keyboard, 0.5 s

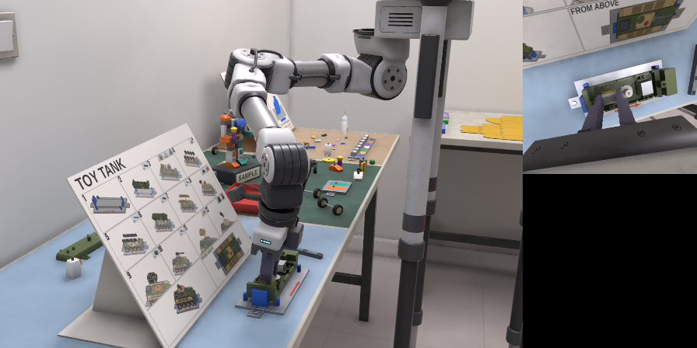R 16 475 983, -11 97 22, 32 -17 93, 23. Base. Camera 520, 0 28 96, 100 -1 0

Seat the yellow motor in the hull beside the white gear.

> d1 r14 s1 z15
